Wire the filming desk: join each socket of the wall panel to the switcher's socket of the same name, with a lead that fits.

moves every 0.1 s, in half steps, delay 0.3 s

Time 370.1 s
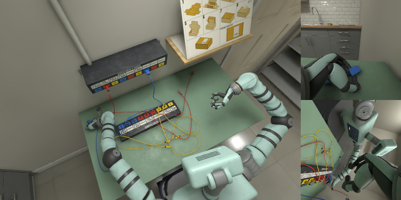C563 R574683342416550521475500403013t514521591i514557592m505536562e664691314 L386750337446571545564500576013t515481591i515447592m505463562e448692271

Lt502477489i504519486
Lt502483493i503513493m500500497
Lt501494499i501505500m500500497
Lt500497500i500504500
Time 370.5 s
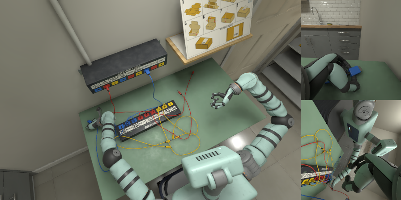C563 R574683342416551521475500403013t514521591i514557592m505536562e664691314 L386751338446571545564500576000t515470587i517458586m505463560e448692271

Lt500504504i499499505m500500504
Lt500500503i500500503
Lt500498502i500501502
Lt500495501i500503500
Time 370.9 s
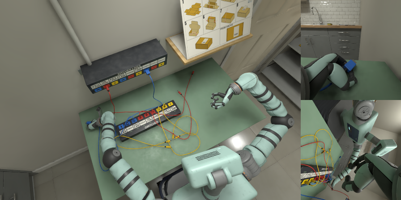C563 R574683342416551521475500403013t514521591i514557592m505536562e664691314 L386750338446571545564500576000t515467588i517459588m506463557e448692271

Lt500495500i500503499
Lt500495500
Lt500494499
Lt500503499i499493500
